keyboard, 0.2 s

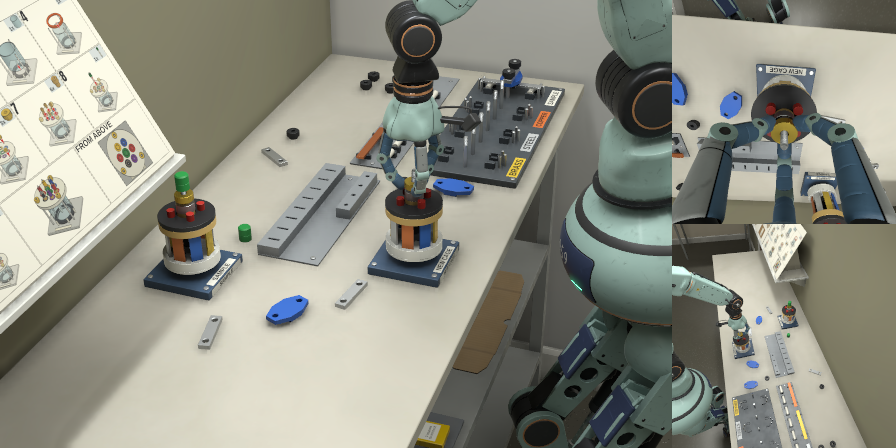R 89 826 1457, 0 100 0, -74 0 -67, 22, tips 0 -19 146, 17 10 146, -16 10 146. Base. Camera 977, -2 52 85, 100 4 0

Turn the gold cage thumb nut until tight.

> e22 x15
